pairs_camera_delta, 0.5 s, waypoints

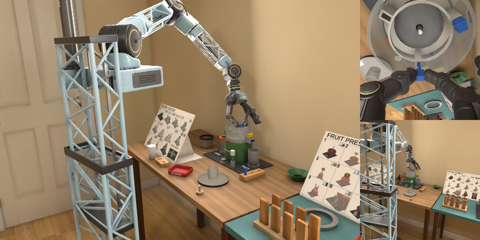R 322 17 1761, 15 99 -7, 99 -14 3, 7, tips 0 -16 175, 30 96 176, 0 14 178, -30 94 176. Camera 707, -5 -97 -25

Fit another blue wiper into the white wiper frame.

position x=+1 y=+13 z=+3 rotation rx=+0.1 ry=+0.0 rz=+0.0 grip=-7 thumb thumb_x=+0 thumb_y=+17 thumb_z=-8 index index_x=+0 index_y=+0 index_z=+0 middle middle_x=+0 middle_y=-28 middle_z=-14 ring ring_x=+0 ring_y=+1 ring_z=+0
